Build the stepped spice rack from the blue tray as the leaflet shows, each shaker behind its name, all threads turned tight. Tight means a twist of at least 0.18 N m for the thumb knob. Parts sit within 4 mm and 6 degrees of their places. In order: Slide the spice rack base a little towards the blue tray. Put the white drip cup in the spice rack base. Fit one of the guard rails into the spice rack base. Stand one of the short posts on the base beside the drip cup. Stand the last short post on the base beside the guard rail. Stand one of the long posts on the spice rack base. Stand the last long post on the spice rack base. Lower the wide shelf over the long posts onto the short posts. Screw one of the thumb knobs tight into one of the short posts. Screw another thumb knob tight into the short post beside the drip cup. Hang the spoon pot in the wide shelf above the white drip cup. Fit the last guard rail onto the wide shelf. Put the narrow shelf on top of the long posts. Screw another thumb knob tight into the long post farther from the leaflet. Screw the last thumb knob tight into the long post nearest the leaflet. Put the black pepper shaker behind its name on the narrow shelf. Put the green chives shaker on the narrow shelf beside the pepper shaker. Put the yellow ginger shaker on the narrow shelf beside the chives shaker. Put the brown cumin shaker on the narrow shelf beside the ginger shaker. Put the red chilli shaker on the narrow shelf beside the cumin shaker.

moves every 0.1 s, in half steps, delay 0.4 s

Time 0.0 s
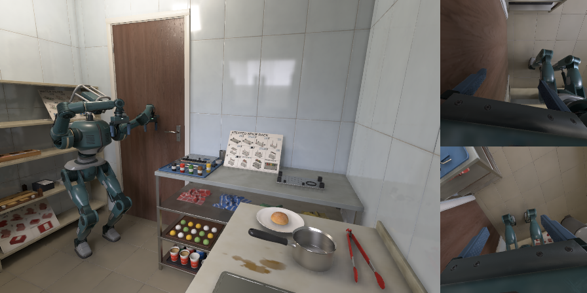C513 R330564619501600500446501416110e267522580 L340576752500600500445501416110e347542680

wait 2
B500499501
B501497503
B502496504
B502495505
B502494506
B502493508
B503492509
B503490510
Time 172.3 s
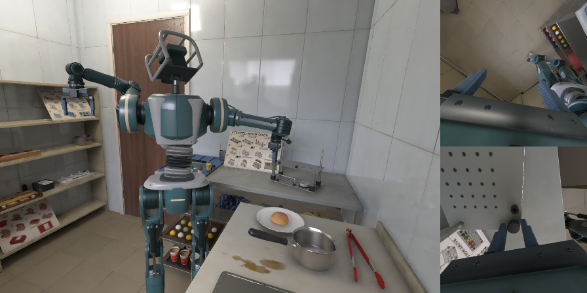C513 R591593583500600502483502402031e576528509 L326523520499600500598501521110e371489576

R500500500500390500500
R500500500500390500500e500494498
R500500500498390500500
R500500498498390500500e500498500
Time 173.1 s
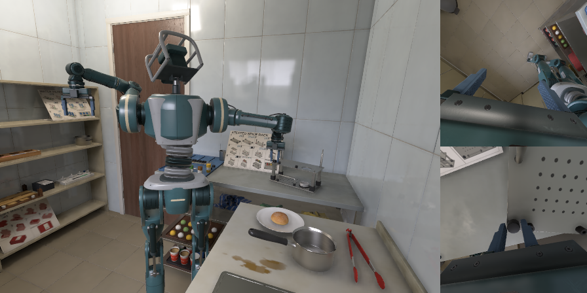C513 R591593583501600502599499489031e577525509 L326522520499600500598501521110e371489576

R500500500498390500500
R500498500500390500500e500498500
R500498500500390500500
R500500500500390500500
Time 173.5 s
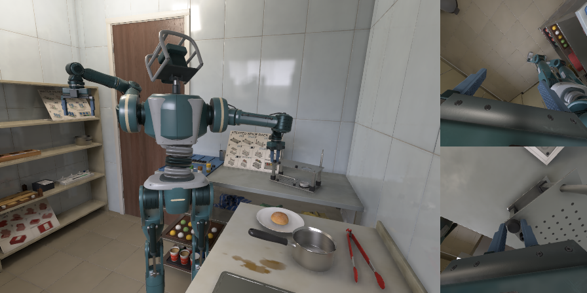C513 R591593583501600501576499565031e577524509 L326523520500600500598500521110e371489576

R500500500498390500500e501496504
R500500500498390500500
R500500500500390500500e500498500
R500500500500390500500
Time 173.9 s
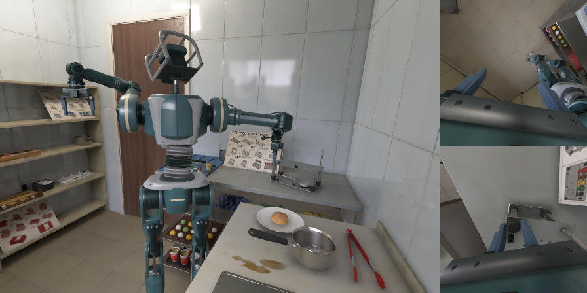C513 R591592583501600502514498599031e577522510 L326523520499600500598501521110e371489576

R500500500500390500500e500498500
R500500500498396500500
R500500500498434500500
hold
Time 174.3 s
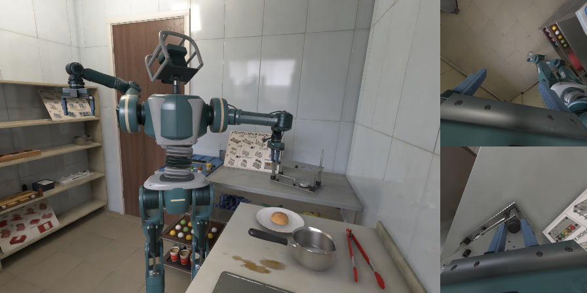C513 R591592583501600502437499578031e577521510 L326523520499600500598501521110e371489576

hold
hold
R500500500502546500487e499506496
R500500500502590500500
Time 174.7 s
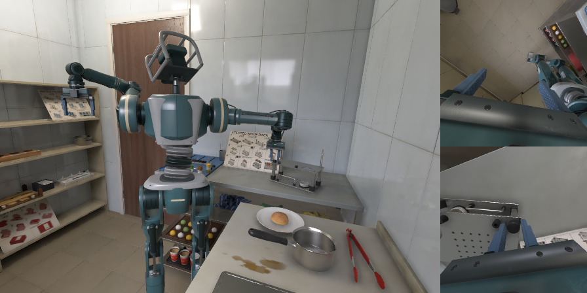C513 R591592583501600501408500538031e577520510 L326523520499600500598500521110e371489576

R500500498500608500500e499508496
R500500500500610500500
R500500500500612500500
R500500500500610500500e500508502
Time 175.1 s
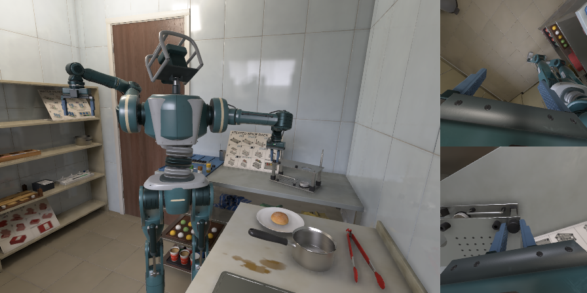C513 R591592583501600502425499566025e577521510 L326523520499600500598500521110e371489576

R500500500500610500490
R500500500502610500500
R500500500502610500500e499506496
R500500500500610500500
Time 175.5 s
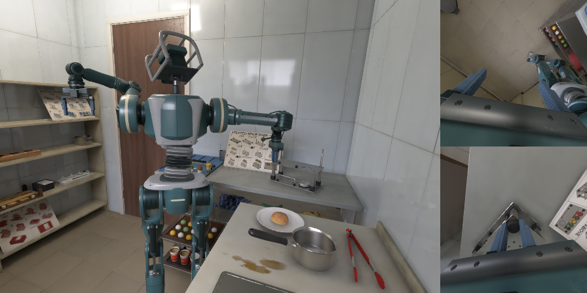C513 R591592583501600501497499600025e577522510 L326523520499600500598500521110e371489576

R500500500500610500500e500508502
R500500500500610498500
R500500500500610498500e499506496
R500500500500610500500
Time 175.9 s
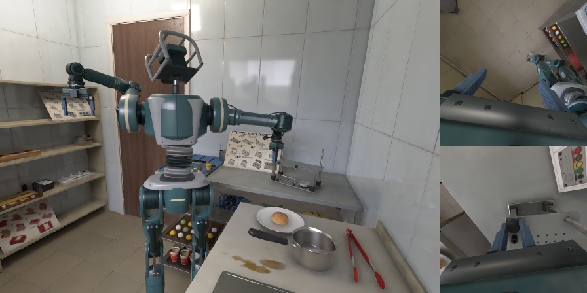C513 R591592583500600501571499571025e577523510 L326523520500600500598500521110e371489576

R502500500500610500500e499506496
R500500500500610498500
R500500498500610498500e498510498
R500500498500610498500
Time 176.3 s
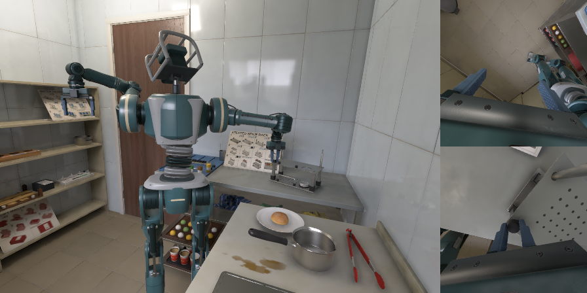C513 R591592583500600501600500497025e577525509 L326523520499600500598500521110e371489576

R500500498500610500500
R500500500500610500500e500508502
R500500500500610500500
R500500500500610498500e498510498
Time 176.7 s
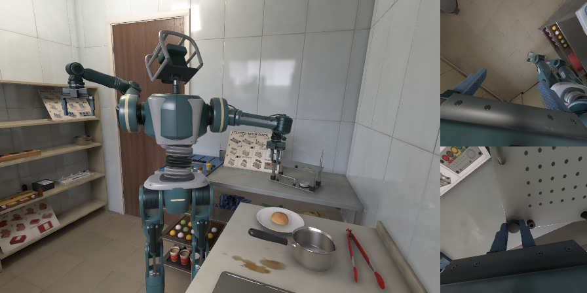C513 R591593583500600502566501425025e577526509 L326523520499600500598500521110e371489576

R500500500500610500500
R500500500500610500500
R500500500500610500500e498512500
R500500500500610500500
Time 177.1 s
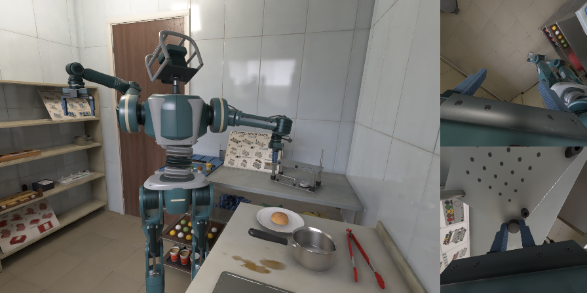C513 R591593583501600502490502401025e577528509 L326523520499600500598501521110e371489576

R500500500500612500500
R500500500500604500500e498508498
R500500500500564500500
R500500500500524500500
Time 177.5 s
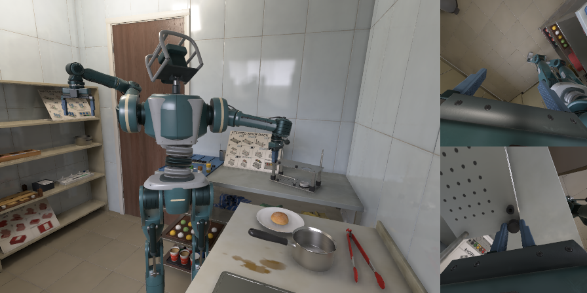C513 R591593583500600502421501439025e576530509 L326523520499600500598501521110e371489576

hold
hold
R500500500500454500510
R500500500500408500506e502492502
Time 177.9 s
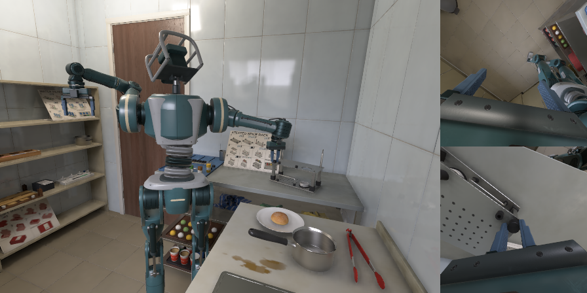C513 R591593583500600501401501485025e576531509 L326523520499600500598500521110e371489576

R500500500500390500500
R500500500500390500500e502492502
R500500500498390500500
R500500500498390500500e502492502
